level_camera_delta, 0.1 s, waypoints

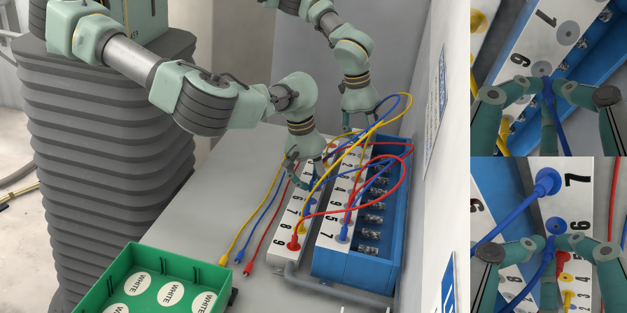R 207 645 951, 27 96 0, -49 14 86, 13, tips 0 -13 146, 13 8 146, -13 7 145. L 354 594 1085, 27 96 -7, 68 -14 72, 12, tips 0 13 146, 13 -8 147, -12 -6 146. Base. Camera 730, 2 52 85, 100 -4 0

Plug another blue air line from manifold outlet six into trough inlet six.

R501509498500500500498t500501500i498498499m501499500 L502506499495500500488t500498499i498502499m502501499 B500500500
